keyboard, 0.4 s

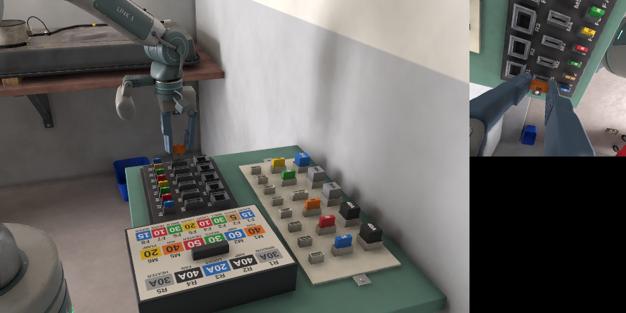R -154 455 926, -1 100 -1, -96 -1 -28, 30. Base. Camera 1336, 0 46 89, 100 0 0

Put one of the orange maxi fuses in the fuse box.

> a2 f2 w1 x30
